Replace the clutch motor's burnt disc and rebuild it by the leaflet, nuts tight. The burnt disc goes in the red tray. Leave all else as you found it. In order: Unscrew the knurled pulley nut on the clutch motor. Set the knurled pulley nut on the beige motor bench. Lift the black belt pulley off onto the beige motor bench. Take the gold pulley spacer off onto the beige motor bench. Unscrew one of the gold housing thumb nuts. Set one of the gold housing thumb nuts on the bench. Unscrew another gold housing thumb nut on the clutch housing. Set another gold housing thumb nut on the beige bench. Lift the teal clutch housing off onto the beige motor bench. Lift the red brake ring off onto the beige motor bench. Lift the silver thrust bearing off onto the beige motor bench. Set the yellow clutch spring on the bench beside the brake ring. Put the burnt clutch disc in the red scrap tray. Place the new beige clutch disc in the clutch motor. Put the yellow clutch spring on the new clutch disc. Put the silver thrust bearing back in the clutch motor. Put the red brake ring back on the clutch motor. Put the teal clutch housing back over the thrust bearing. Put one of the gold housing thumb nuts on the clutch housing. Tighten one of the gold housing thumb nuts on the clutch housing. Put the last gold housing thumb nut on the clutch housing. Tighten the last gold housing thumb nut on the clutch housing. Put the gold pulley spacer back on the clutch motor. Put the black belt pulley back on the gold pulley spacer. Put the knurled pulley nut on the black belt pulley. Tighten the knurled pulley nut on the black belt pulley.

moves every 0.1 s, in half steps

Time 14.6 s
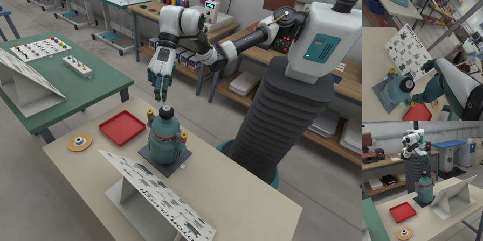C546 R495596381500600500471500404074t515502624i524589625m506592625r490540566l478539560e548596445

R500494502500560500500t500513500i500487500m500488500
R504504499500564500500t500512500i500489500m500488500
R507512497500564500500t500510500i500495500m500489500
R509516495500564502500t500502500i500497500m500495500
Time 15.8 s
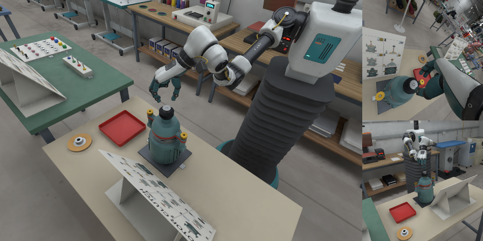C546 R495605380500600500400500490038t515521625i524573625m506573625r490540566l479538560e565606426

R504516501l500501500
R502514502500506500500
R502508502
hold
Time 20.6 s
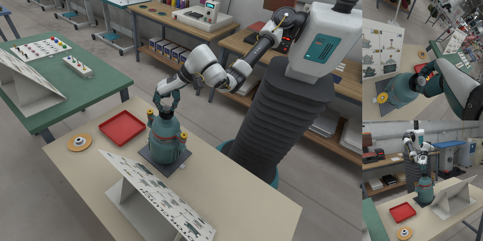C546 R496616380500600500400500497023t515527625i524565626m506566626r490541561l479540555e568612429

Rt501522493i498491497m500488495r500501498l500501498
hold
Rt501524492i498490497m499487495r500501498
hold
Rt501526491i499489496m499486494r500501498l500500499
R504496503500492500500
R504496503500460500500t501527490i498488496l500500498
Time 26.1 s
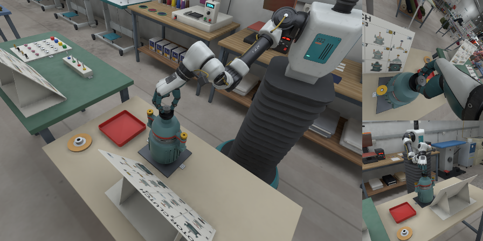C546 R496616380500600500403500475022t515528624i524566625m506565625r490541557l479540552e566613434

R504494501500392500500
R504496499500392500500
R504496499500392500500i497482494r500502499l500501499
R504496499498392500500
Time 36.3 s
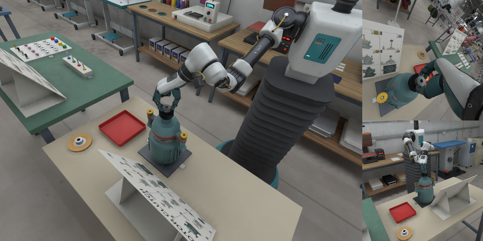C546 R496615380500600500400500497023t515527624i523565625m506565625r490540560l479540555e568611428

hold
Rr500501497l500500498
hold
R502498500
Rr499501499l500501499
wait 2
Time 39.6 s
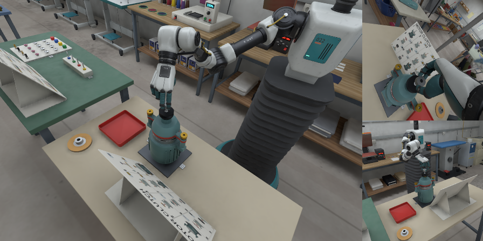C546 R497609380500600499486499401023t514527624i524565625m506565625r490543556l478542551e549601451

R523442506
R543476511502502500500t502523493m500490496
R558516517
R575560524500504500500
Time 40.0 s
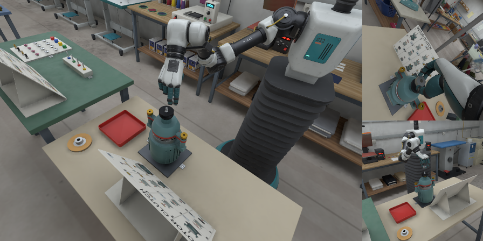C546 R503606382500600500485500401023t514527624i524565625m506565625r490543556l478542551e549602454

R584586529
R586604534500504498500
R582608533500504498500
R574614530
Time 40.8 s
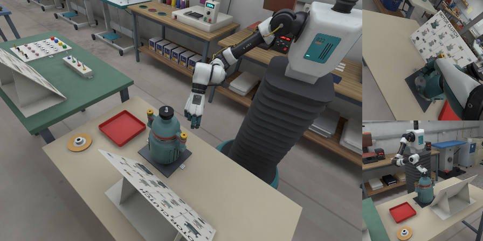C546 R529651393500600500479500402023t514527624i524565625m506565625r490543556l478542551e565621485

R528634514500504500500
R521636509500504500500
R515634506500504500500
R510616504
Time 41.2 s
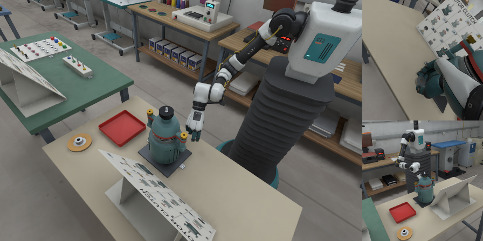C546 R533676395500600500477500403023t514527624i524565625m506565625r490543556l478542551e579631485

R506592503
R502560500
R502538500
R502516498
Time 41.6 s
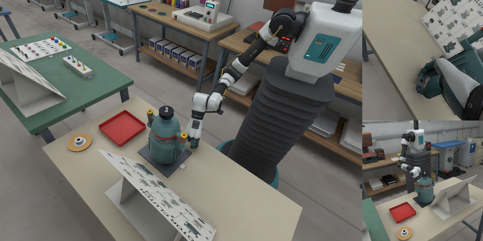C546 R533687395500600500477500403023t514527624i524565625m506565625r490543556l478542551e585635482

hold
hold
Rt501517495i499491498m500492497
Rt500506499i499497499m500497499
R502496500t500499500i500501500m500501500
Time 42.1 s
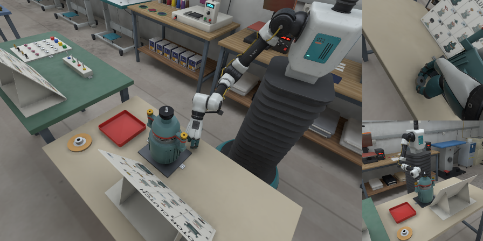C546 R533688395500600500477500403023t514527624i524565626m506565625r490543556l478542551e585635482

Rt500497500i500503500m500503500
R502488500t500496500i500505500m500505500
R502476498t500495500i500507500m500506500r500498504l500498503
R502452498t501497500i500505500r500499503l500499503
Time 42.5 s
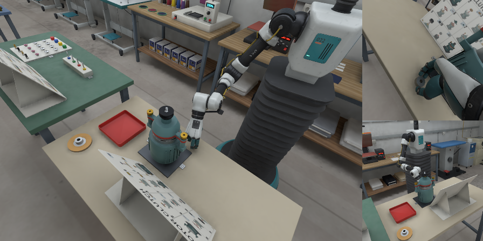C546 R533686395500600500477500403033t514522624i524570626m506570625r490543556l478542551e585635482

R500428498500502500500t501496500i500505500m500505501r500498507l501498505
R501396492500508500500t501486500i500514500m500515501r500500504l501499502
R500374488500514500500r500499503l500500502
R499360480500518500500t500490500r500500502l501499503
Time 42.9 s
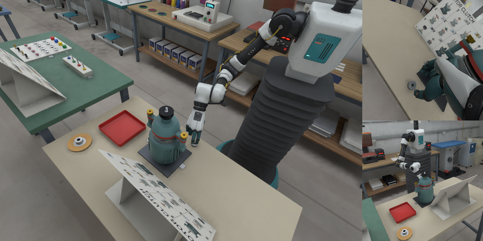C546 R533670394500600499473499404058t515511625i524584626m506584626r490541562l478540556e580632485

R494356477500520500500r500500502
R488358472500522500500r500500502l501499503
R481360469502522500500r500500502
R471362467502522500500
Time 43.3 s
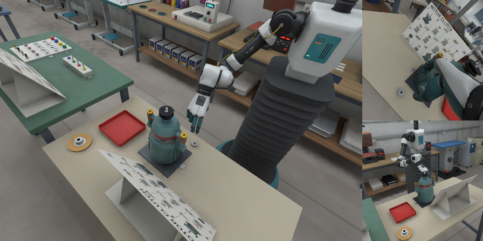C546 R531644389500600499460499408065t515507625i524586626m506587626r490541565l479539559e572628477

R461364466500522500500r500499501
R446370469500522500500
R432378471500522500500
R413396474500522500500
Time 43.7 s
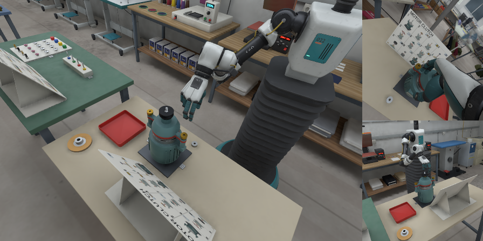C546 R521620383500600500447500415065t515507625i524586626m506587626r490540566l479539559e563621459

R400414480500522500500
R397452488500518500500
R406488495500514502500
R431530499500510502500
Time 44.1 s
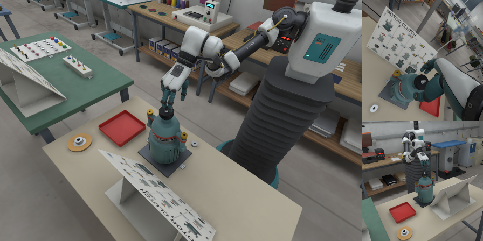C546 R502610380501600500438500422065t515507625i524586626m506587626r490540566l479539559e556610448

R457552503
R483558503
R496546501t500505500i500495500m501494500
R502526500500502502500t500511500i500489500m501488500
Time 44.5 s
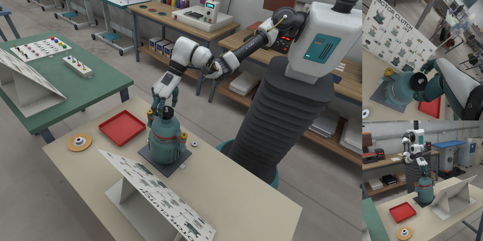C546 R496619380501600500436500423063t515508625i524586626m506586626r490540566l479539559e557612450

Rt500511500i500489500
Rt500504500i500495500m500498500
Rt500505499i499499499m499497498
Rt501516498i499494499m499492497r500500498l500501498
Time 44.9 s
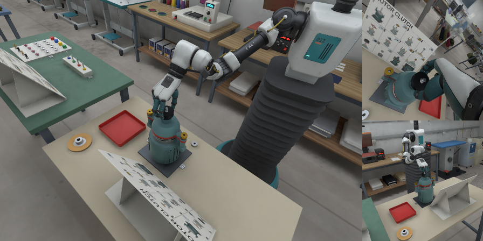C546 R496621380500600500435500424053t515512625i524579626m506580626r490540566l479539559e558613450

Rt502525495i499489498m499487496r500500497l501500497
R504496501t502526495i499488498m500487497r500500497l501500497
Rt501527495i499486498m500485497r500500497l501500497
Rr500500497
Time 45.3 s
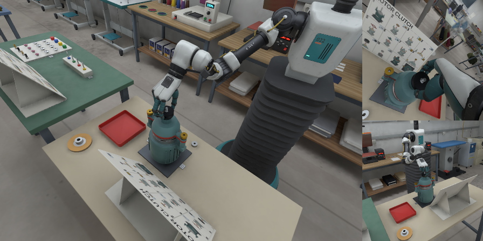C546 R496621380500600500435500424050t515514624i524578625m506579625r490540562l479539556e558613450

Rr500500497l500500498
Rr500500497l500500498
hold
Rr500501497l500501498
R502482500
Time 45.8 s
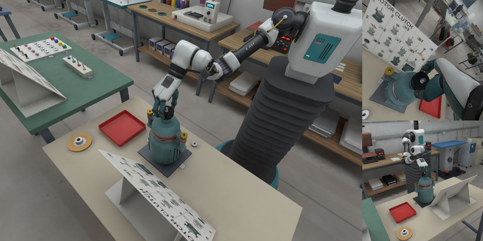C546 R496621380500600500435500424050t515513624i524578625m506579625r490540559l479540553e558613450

R502458500
R502428502
R501404506500502500500r499501499l500501499
R495402519500508500500
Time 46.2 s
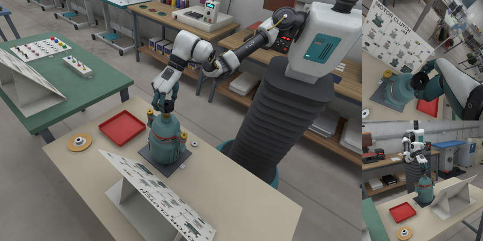C546 R496613380500600500435500424050t515513624i524578625m506579625r490541557l479540552e555609447

R486414536500514500500
R474454561500522500500r500502499l500501500
R462498585500530500500
R456544600500538500500
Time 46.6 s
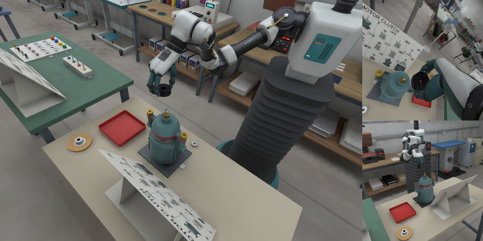C546 R491601390500600500426500433050t515513624i524578625m506578625r490543556l478542551e550603453

R456576602500542500500
R461596593500544500500
R464608586500544500500
R470616578500544500500
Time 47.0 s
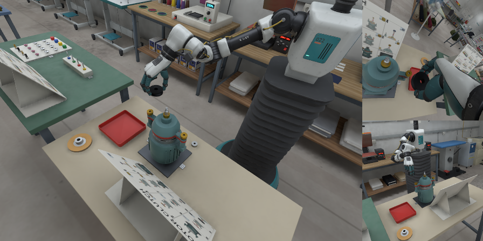C546 R483618408500600500410500456050t515513624i524578625m506578625r490543556l478542551e549604478

R471622572502544500500
R474626565502546500500
R476632561500546500500
R481632556500546502500
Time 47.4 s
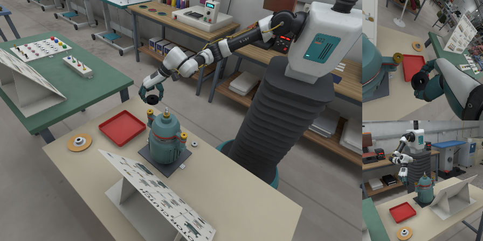C546 R477642421501600500401501484050t515513624i524578625m506578625r490543556l478542551e554610485

R484636552500546502500
R487638545502544500500
R490640539502542500500
R494632527500534500500
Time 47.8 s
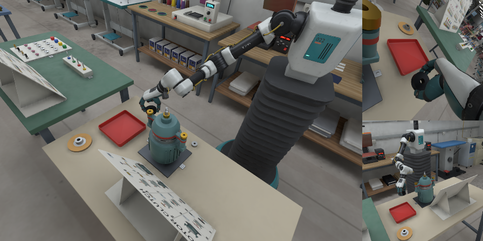C546 R474668430501600500401501513050t515513624i524578625m506578625r490543556l478542551e562620479

R499614518500522502500
R501584508500510502500
R504556503
R502528498
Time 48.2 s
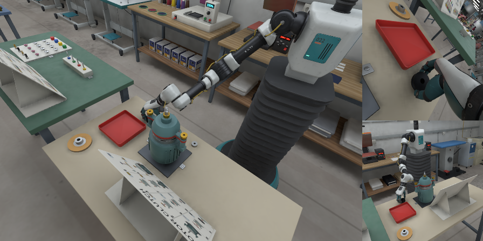C546 R474687433500600500403501523050t515513624i524578625m506578625r490543556l478542551e566624470

hold
hold
Rt503527494i498487498
hold
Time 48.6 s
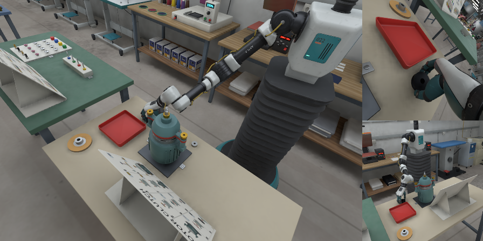C546 R473688433500600500403500523050t515513624i524578625m506578625r490543556l478542551e566624469

Rt502521497i498490499m500489498
Rt501507500i500497500m500496500
Rt500499500i501501500m500501500
Rt500497500i501503500m500503500
R502496500t500496500i500505500m500505500
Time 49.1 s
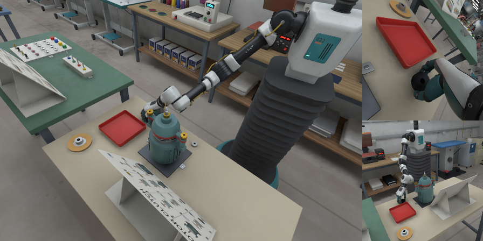C546 R474688433500600500403500523055t515511624i524580625m506581626r490543556l478542551e566624469

R502488500t500495500i499506500m500506500r500498504l501498502
R502476500t500497500i499504500m500506500r500499504l500499503
R502452500t500499500m500503500r500498507l501498505
R501426496500494500500t500507500i500494500m500493500r500499507l501499507
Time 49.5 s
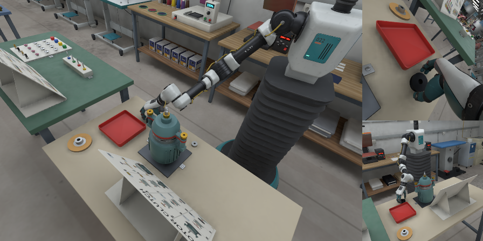C546 R474685433500600500403500523064t515507624i523585625m506586626r490541560l478540554e566624471

R496396485500482500500t500513500i500488500m500488500
R494378471500466500500i500488500m500488500
R491368452500456500500t500510500i500495500m500494500l500500501
R492372436500450500500t500503500i500496500m500495500
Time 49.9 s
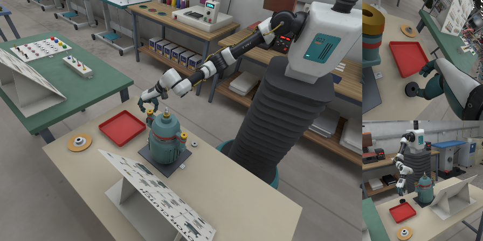C546 R472665428500600500400500505039t515520624i524573626m506574626r490540566l479539560e561618478

R494380420500448500500t500503500
R500386411500448500500m500497499l500500499
R509392402500448500500t501507498i500495499m500495498r500500498l500500498
R522396398500448500500t500501500i500499500m501500500r500500501l500499500
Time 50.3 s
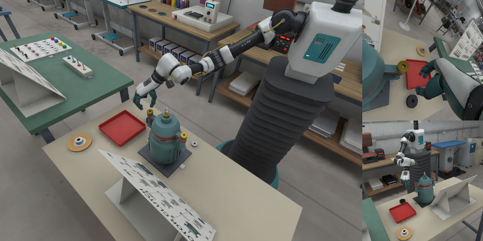C546 R472642410500600500405500468029t515525624i524569625m506569624r490540565l479539559e555613472

R536402398500448500500i500501500m500501500r500500501l500500501
R548408402500448500500m500502501
R563412407500448500500
R576420413500450500500
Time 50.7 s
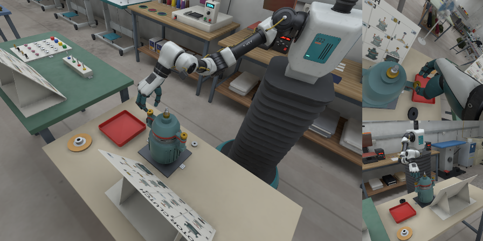C546 R481625391500600500421500439033t515523624i524571625m506571625r490540566l478539560e553610458

R584434426500458500500
R584452440500466500500
R567484460500478500500
R546512479
